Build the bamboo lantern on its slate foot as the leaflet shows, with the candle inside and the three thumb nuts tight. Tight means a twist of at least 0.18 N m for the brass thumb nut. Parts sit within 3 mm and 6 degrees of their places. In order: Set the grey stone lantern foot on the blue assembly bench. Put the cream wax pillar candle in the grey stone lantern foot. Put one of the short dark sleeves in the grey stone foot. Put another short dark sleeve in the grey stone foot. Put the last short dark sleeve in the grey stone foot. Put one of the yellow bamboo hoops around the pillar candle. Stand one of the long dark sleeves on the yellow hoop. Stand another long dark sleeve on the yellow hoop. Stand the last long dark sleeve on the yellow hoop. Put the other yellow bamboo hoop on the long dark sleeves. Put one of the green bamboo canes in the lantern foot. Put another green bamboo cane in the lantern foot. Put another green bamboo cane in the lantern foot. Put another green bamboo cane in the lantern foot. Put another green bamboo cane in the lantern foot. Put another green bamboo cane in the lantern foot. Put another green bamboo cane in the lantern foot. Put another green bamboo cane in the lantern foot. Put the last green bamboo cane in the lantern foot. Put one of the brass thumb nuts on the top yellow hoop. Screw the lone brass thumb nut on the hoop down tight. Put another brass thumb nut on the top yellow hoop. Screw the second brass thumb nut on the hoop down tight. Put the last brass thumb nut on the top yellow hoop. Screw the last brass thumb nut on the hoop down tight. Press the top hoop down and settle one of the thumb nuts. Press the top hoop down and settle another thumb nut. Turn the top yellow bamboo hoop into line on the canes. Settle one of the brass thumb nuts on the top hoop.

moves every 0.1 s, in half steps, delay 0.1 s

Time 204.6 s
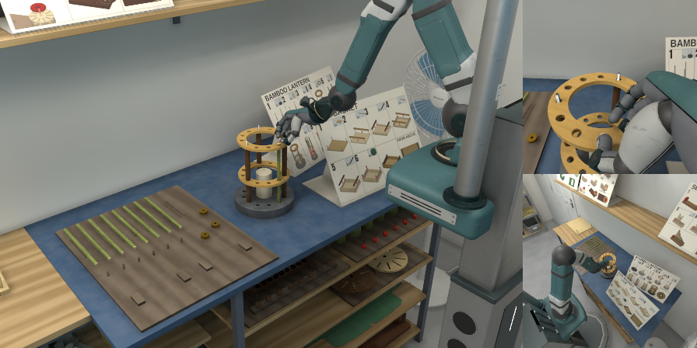C529 R508665606443580479466501594009t518530607i518565608m506544580e586547569

R486434495508490496500m500501496
R472460493514482493500m500500496
R461494490520476491500i500499500
R453512488524472491500
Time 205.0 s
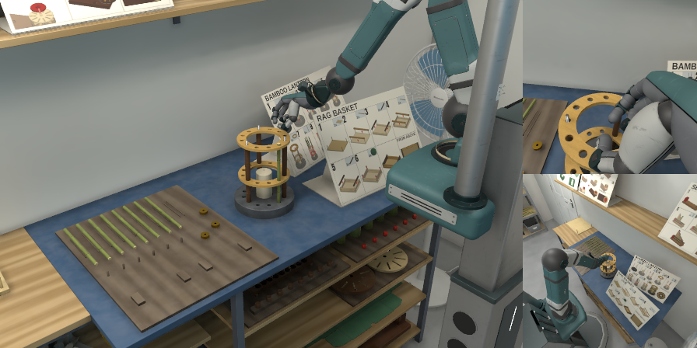C529 R505654605447582480459496591010t518530607i518564608m506545576e593543564

R453512486524472491500m500499499
R455512484524472491500m500499499
R455512484524472491500m500499499
R453514486526472493500
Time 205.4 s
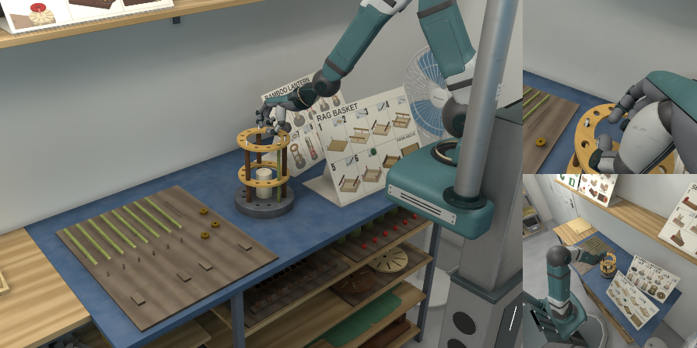C529 R496657603457589485441485579009t518530607i518564608m506544575e586546566

R453514484526472493500
R455514484526472493500
R455512484526474493500t500501500
R455512484526474493500
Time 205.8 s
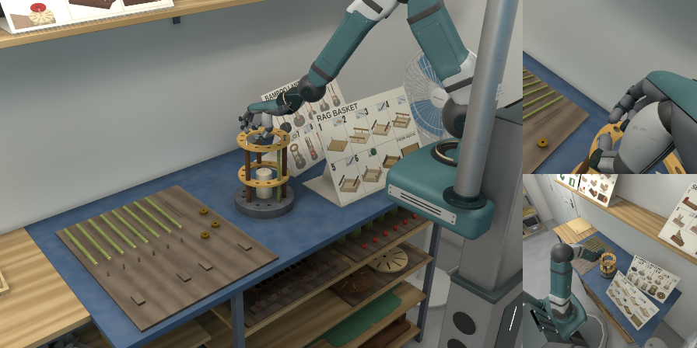C529 R487660600465594494425476561008t518530607i518564608m506544574e579549566

R455514484526474493500
R455516484526474493500
R455514484526474495500t500500499i500499499
R455514484528474495500i500499500
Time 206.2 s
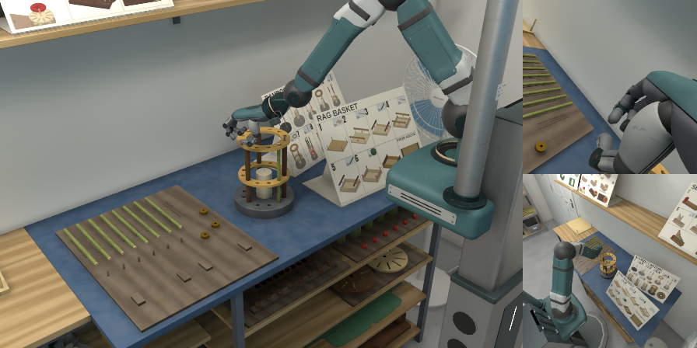C529 R478663597470595506413471540008t518531607i518564608m506544574e572553567

R455514484528474495500
R455514482528474495500
R455514484528474495500
R457516484528476497500
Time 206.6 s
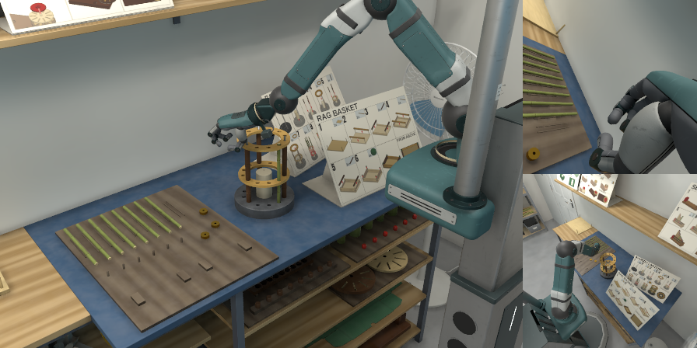C529 R468666595472594520406469516007t518531606i518563608m506543574e565558566

R457516482528476497500
R455516482528476497500
R455516484528476495500
R455516484530476497500t500501501
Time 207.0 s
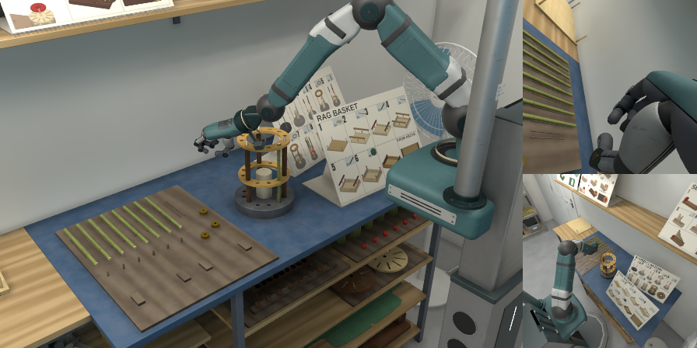C529 R459669592470589533405471492007t518531606i518563608m506543574e559564565

R457516484530476497500
R457518482530476497500
R455518482530476497500i500499500
R455524484530476499500
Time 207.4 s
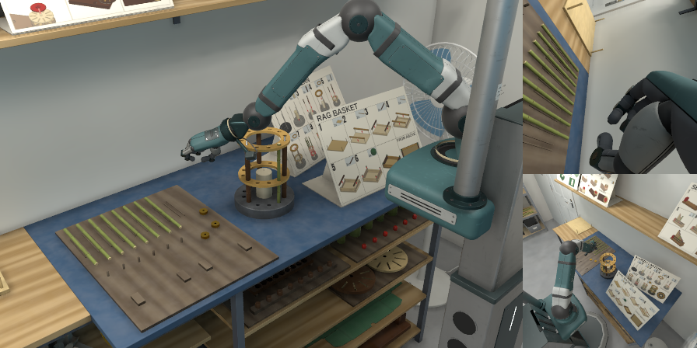C529 R449673589466582546407478469006t518532607i518563608m506543574e553570564

R455530484530478499500
R457542484530478499500
R457556484530478499500t500500499
R461580486528480499500
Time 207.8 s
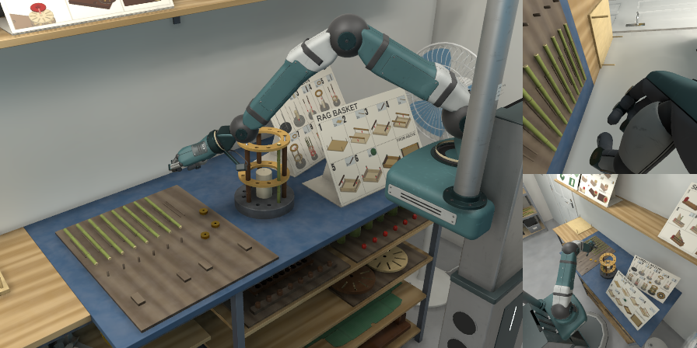C529 R439679587458571557414489450006t518532607i518562608m506543574e546580562

R467598488524484499500
R480602491516490499500
R490592494508494502500
R498570496
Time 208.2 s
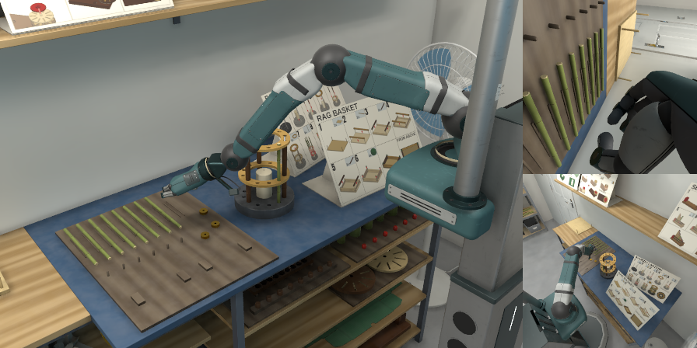C529 R432697585452561563420500439006t518532606i518562608m506543574e538597562

R500548496
R502524498
hold
hold
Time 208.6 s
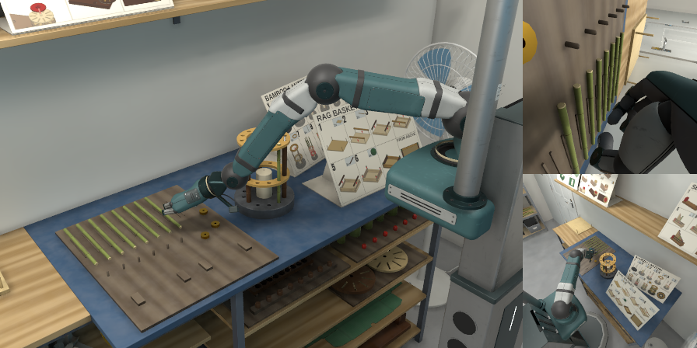C529 R431708584451560563421500439006t518532606i518562608m506543574e536607562

R500500500
R500504500
R498516500
R498530500
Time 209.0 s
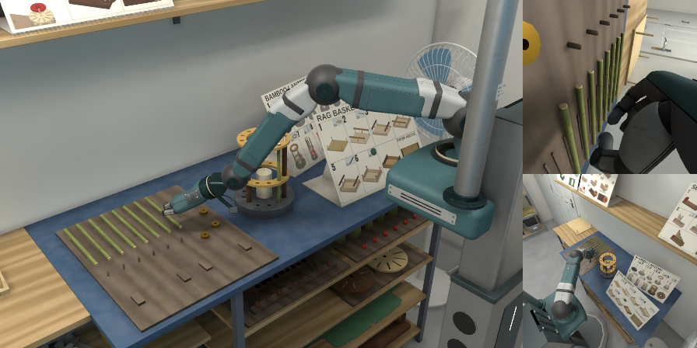C529 R431709584451560563421500439006t518532606i518562608m506543574e535607562

R498540500
R500546500
R500538500
R502528500
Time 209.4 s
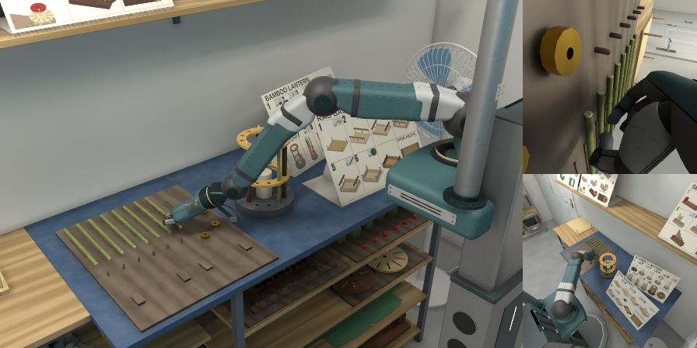C529 R431718584451560563421500439006t518532606i518562608m506543574e534615562

R502518500
R500512500
R500506500
hold
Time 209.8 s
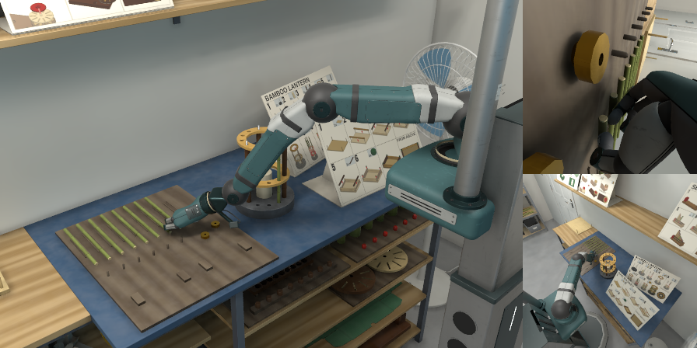C529 R431721584451560563421500439006t518532606i518562608m506543574e534619562

hold
R500504500500500498500t500505501i501495500
hold
Rt500504500i501495500
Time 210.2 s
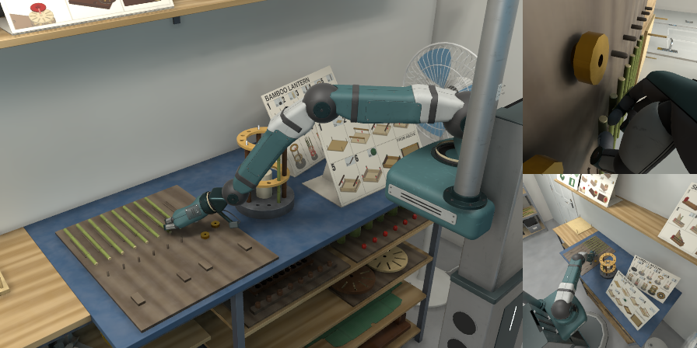C529 R431721584451560563421500439002t518534606i518560608m506543574e534619562

Ri501495500
Rt500497500i501495500
Ri500495500
Rt501504497i501495497m500500499
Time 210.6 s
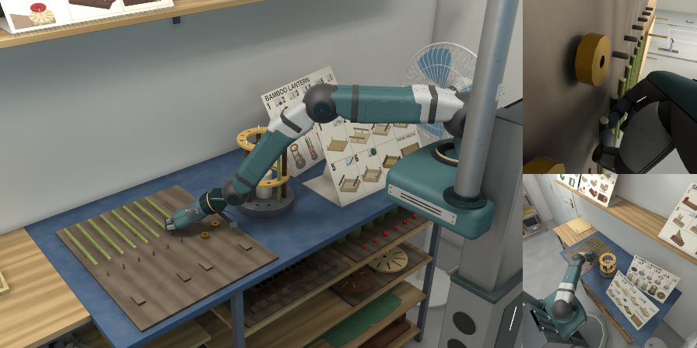C529 R431722584451560563421500439000t518534607i519554608m506543574e534619562

Rt502512493i502492493m500500497
Rt502516491i502490491
R506502496t501513493i500490493m500500497
R508510492t501514492i498489492m500500497
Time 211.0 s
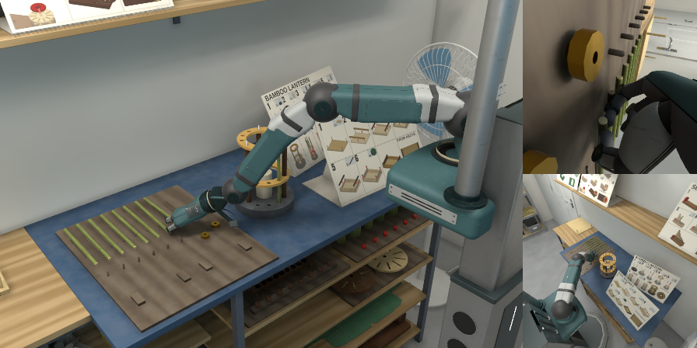C529 R431721584451560563421499439000t518535606i522554608m506543572e534619562

R510504490502498500500t502516491i500487491m500500497
R513502487t502516490i500486490m500500497
R513500487500498500500t503518490i502484490m500500497
R512500489t503514492i502488492m500500497
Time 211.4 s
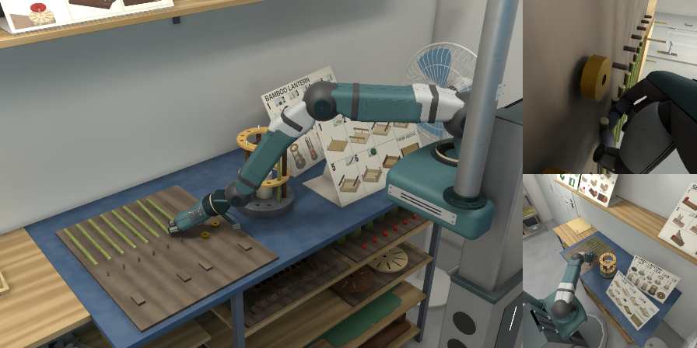C529 R434722582450560562422500438000t517535606i520554608m506544568e534617561

R508500494t502510495i501491495m500500497
R504500496t502507497i501495497
Rt500503499i500498499m500500501
Rt500499500i500501500
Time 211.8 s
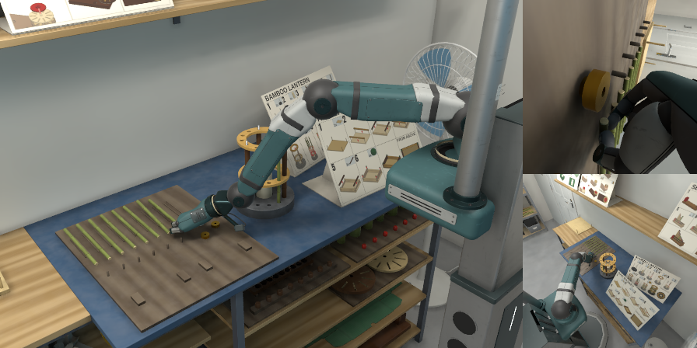C529 R435722580450560562422500437000t517535607i519554608m506544565e534616560

Rt500497500i500503500
Rt500494501i500505500
Rt500495500i499508500m500499503
R500500500502500500500t500500499i499505500m500498504
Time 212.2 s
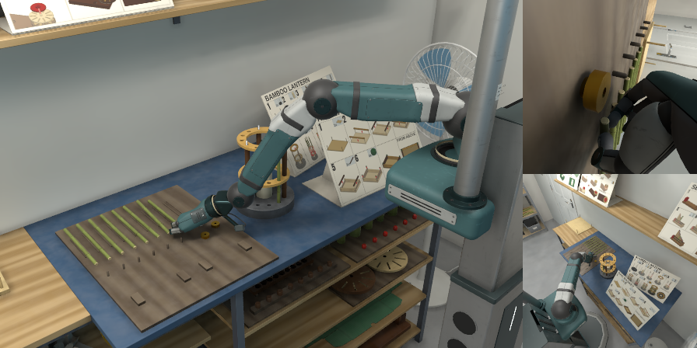C529 R435722580450560562422500437004t517531607i519558608m506544567e534616560

Rm500500506
R500500500500500500500m500501505
R498502502t501501500m500500502
R496506502m500501502
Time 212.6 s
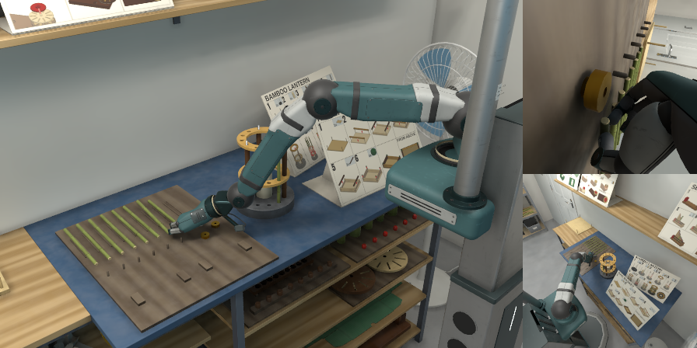C529 R435722580450560562422500437005t517532606i518562608m506543573e534616560

hold
R500504500
Rt500504500i501495500
hold
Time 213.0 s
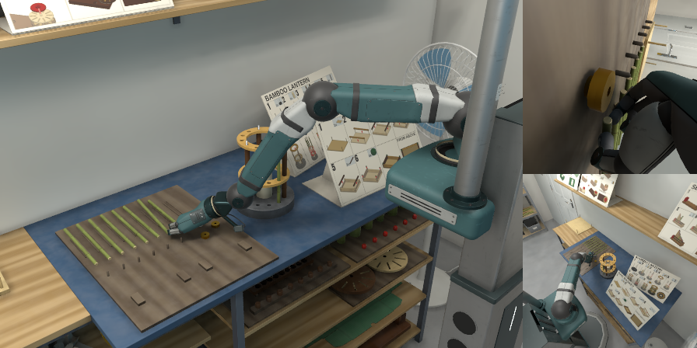C529 R434723580450560562422500437005t517532606i518562608m506543574e534617561

Ri501495500
R500504500t500498500i500494500
hold
Rt501501499i501497498
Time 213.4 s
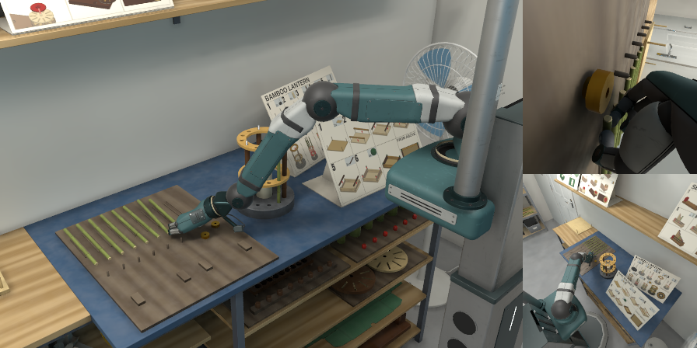C529 R434722580450560562422500437001t517534607i518556609m506544574e534617560

Rt502510495i502493495m500500497
Rt502516491i503488491
Rt502516491i503487491m500500497
Rt502517491i503485491m500500497
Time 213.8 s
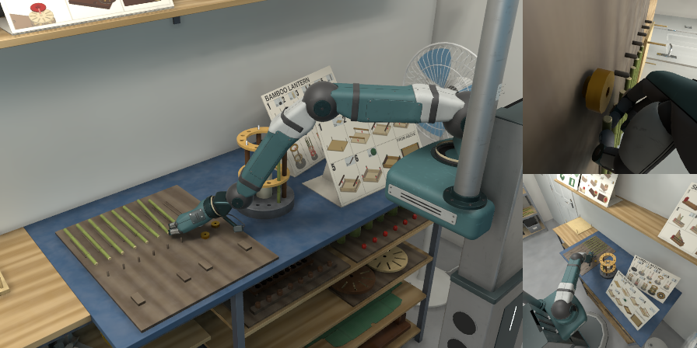C529 R434722580450560562422500437000t518535606i519555607m506544572e534617560

Rm500500497
Rt502517490m500500497
Ri503485490m500500497
hold
